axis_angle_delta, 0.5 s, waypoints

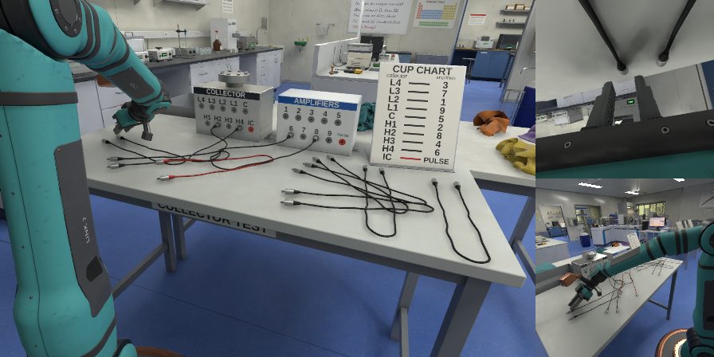R 658 382 38, 21 78 -59, -97 26 0, 27. Camera -182 -386 364, 86 26 -43, 30 -95 3

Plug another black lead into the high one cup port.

position: 0.2 0.9 -2.3; rotation: 0.96 -0.14 0.25 0.1
